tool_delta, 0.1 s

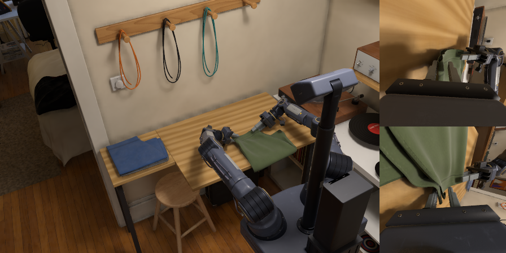R 266 1355 1639, -79 54 -29, -44 -83 -34, 26. L 146 1355 1583, 71 54 45, 54 -83 15, 26. Base. Camera 2173, -5 62 78, 100 9 0

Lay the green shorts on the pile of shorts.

R500497489501500500500 L501495490501501500500 B500500500
